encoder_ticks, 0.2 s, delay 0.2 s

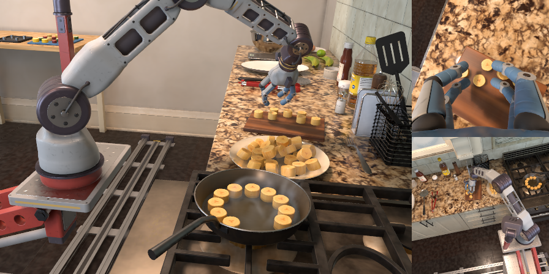R joints -27 43 75 34 63 -8, 837 424 1001, -17 47 -87, 94 34 -1, 40, tips 18 -28 147, 18 28 147, -18 28 146, -18 -28 147. Torso joints 397. Base. Camera 742 -868 1398, -10 91 -40, 99 12 3
1737,2537,2902,2432,2761,1953,40,18,-28,147,18,28,147,-18,28,146,-18,-28,147,397,0,0,2048

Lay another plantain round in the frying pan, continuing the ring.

1737,2551,2924,2443,2731,1929,40,18,-28,147,18,28,147,-18,27,146,-18,-27,147,397,0,0,2048
